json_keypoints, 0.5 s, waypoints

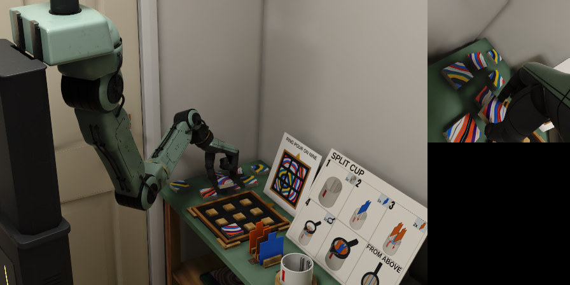R 640 224 861, -1 -20 -98, 100 -4 0, 29, tips 19 23 149, 19 88 150, 8 54 76, -13 51 67. Camera -564 -1308 1962, 54 71 -44, 80 -60 1
{"arm": {"points": [641.8, 247.7, 978.8, 615.7, 224.9, 861.3, 664.8, 222.8, 861.0], "thumb": [19.2, 22.8, 148.9], "index": [19.4, 88.0, 150.1], "middle": [8.0, 54.0, 75.7], "ring": [-13.4, 51.4, 67.3]}}

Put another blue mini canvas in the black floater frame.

{"arm": {"points": [671.9, 183.8, 974.1, 641.6, 180.8, 856.8, 662.9, 154.9, 856.7], "thumb": [19.7, 32.4, 147.6], "index": [20.7, 78.2, 148.6], "middle": [8.1, 54.1, 75.6], "ring": [-13.4, 51.0, 67.5]}}
